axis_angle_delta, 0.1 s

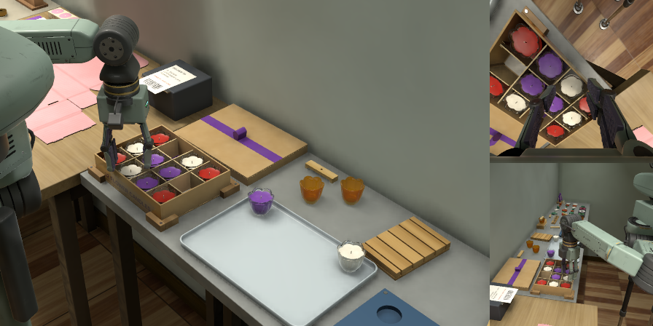R 552 3 67, 0 -1 -100, -44 90 -1, 55. Base. Camera -364 -751 877, 72 39 -58, 48 -88 0

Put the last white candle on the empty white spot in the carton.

position: 0.0 -0.1 0.3; gripper: 6.0
base: 0.0 0.0 0.0
